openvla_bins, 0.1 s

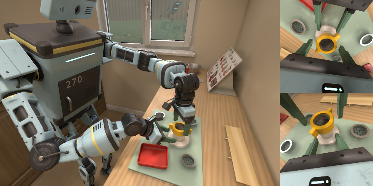R 138 194 634, 83 34 45, 26 48 -84, 56. L 183 145 621, 5 87 50, -20 -48 85, 88. Base. Camera 537, -3 -87 -49

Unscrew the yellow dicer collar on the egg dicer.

131 131 131 128 128 128 130 128 131 130 128 128 128 204 128 128 128
